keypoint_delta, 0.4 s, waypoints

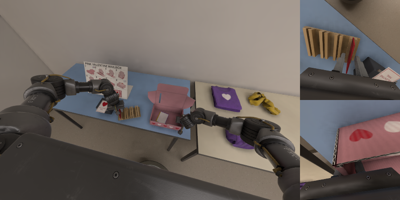R 252 751 371, 11 88 46, -97 0 22, 24. L -248 700 432, -2 99 12, -98 0 -18, 30. Base. Camera 774, 0 79 61, 100 0 0

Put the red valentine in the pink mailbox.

R500501500500499501500499501 L500500500530500505471500494 B500500500
